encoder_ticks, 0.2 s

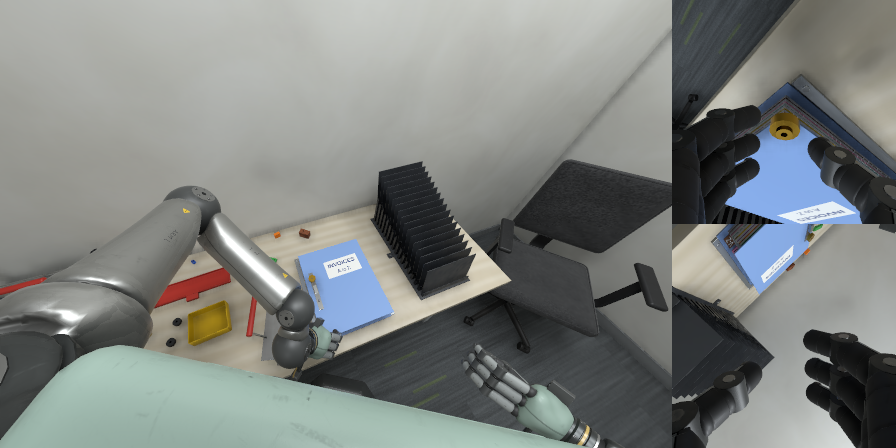R joints -14 97 -81 129 53 27 -8, 272 -276 240, 68 69 -26, -41 65 64, 32, tips 0 -26 145, 23 23 147, 0 24 147, -23 24 146. L joints 72 23 -128 131 -54 -63 76, 291 79 83, 34 -16 -93, 35 94 -3, 36, tips 0 28 145, 23 -26 147, 0 -26 147, -23 -26 147. Torso joints 855. Base. Head 10 50. Camera 129 12 797, 63 11 -77, 17 -98 0
1893,3151,1125,3516,2652,2360,1952,32,0,-26,145,23,23,147,0,24,147,-23,24,146,2872,2310,589,3537,1431,1336,2916,36,0,28,145,23,-26,147,0,-26,147,-23,-26,147,855,0,0,2048,2163,2617

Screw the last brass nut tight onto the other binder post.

1893,3151,1125,3516,2652,2359,1952,32,0,-26,145,23,23,146,0,23,147,-23,24,146,2863,2325,590,3532,1462,1333,2865,36,0,27,145,23,-26,147,0,-26,147,-23,-26,146,855,0,0,2048,2162,2616
